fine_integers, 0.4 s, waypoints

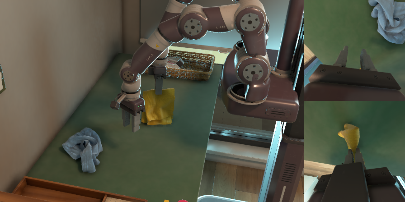R 413 -68 921, -2 10 -99, 32 -94 -10, 11. L 451 223 932, 0 0 -100, 85 -53 0, 39. Base. Camera 127 1312 1744, 19 -83 -53, -97 -24 2
41337,-6843,92074,-29982,-4984,91,1060,45112,22279,93150,-27427,-15259,7,3872,0,0,0

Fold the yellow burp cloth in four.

40255,-12478,93092,-30292,-4029,80,584,45110,22269,93154,-27449,-15240,-21,3872,-2,5,1
